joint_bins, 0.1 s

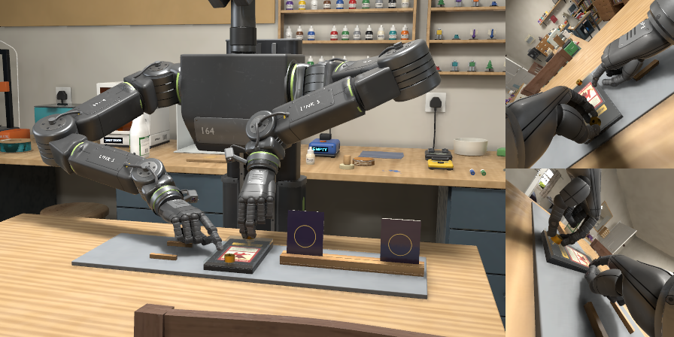R joints 66 31 -95 108 12 -29 61, 485 78 5, 26 37 -89, 52 72 45, 0, tips 28 65 79, 24 92 102, 4 34 54, -8 32 50, -19 31 46. L joints 105 47 -125 138 40 -75 110, 419 151 38, 0 0 -100, -99 -12 0, 10, tips 13 -28 104, 20 -51 105, 5 -49 103, -8 -34 53, -18 -33 48. Torso joints 676. Base. Camera 1484 536 354, -93 -33 -17, -34 94 0

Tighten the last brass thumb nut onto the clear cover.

128 128 128 128 128 128 128 0 128 128 128 128 129 129 128 128 128 128 128 128 128 128 128 129 142 129 122 140 162 69 0 128 127 127 128 129 127 128 129 127 128 128 127 128 128 128 127 128 128 128
